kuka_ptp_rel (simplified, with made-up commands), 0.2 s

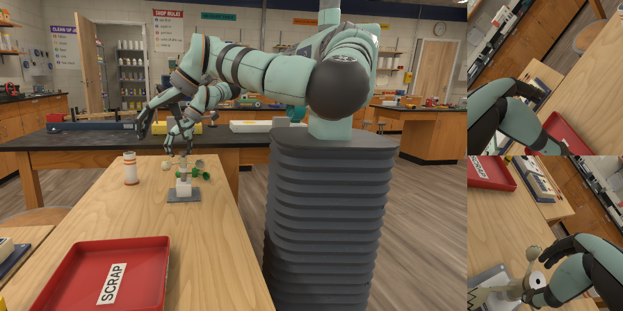R joints 66 21 -70 90 57 -79 79, 482 70 157, 0 -1 -100, 87 49 0, 42, tips 13 11 105, 20 66 105, 6 66 105. L joints 31 70 -22 120 79 -91 73, 470 315 268, 0 0 -100, -100 0 0, 81, tips 13 10 103, 18 -89 104, 3 -90 105. Torso joints 310. Base. Camera 313 925 402, -1 -96 -28, -100 0 2

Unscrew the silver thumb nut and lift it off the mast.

R: PTP_REL {A1 0.02, A2 -0.05, A3 0.00, A4 -0.11, A5 0.01, A6 0.04, A7 -0.06}
R: GRIP(40.6)
R: SET_thumb({thumb_x -0.5, thumb_y 1.2, thumb_z -0.5})
L: PTP_REL {A1 0.00, A2 -0.03, A3 -0.01, A4 -0.09, A5 -0.01, A6 0.04, A7 -0.08}
